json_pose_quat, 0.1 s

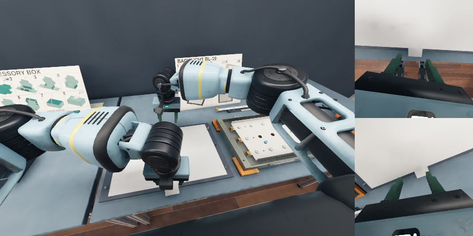R 578 -41 88, 2 0 -100, 19 98 1, 62. L 310 -11 87, 0 0 -100, -18 -98 0, 62. Base. Head -10 45. Camera 180 -14 494, 70 -13 -70, -18 -98 0
{"right": {"position": [0.578, -0.041, 0.088], "rotation": [0.008, 0.094, 0.996, 0.002], "gripper": 0.062}, "left": {"position": [0.310, -0.011, 0.087], "rotation": [0.001, 0.996, -0.092, 0.002], "gripper": 0.062}, "base": [0.000, 0.000, 0.000], "head": [-0.178, 0.780]}

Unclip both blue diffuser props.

{"right": {"position": [0.530, -0.070, 0.087], "rotation": [0.004, 0.210, 0.978, 0.002]}, "left": {"position": [0.330, -0.003, 0.089], "rotation": [0.001, 0.978, -0.208, 0.001]}}
